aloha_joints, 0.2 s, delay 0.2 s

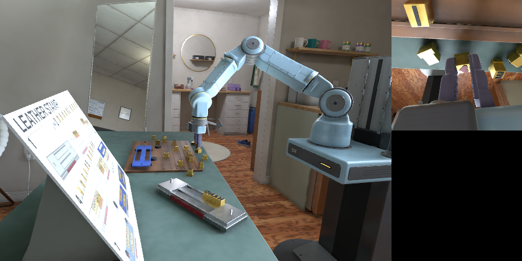R joints 42 57 38 97 -62 51 -5, 576 -171 27, -1 0 -100, 19 -98 0, 15. Torso joints 526. Base. Camera 843 825 312, -24 -95 -21, -97 24 4
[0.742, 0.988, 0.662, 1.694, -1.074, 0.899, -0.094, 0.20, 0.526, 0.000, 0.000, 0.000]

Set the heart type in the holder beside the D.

[0.706, 0.894, 0.718, 1.690, -1.020, 1.003, -0.017, 0.00, 0.526, 0.000, 0.000, 0.000]
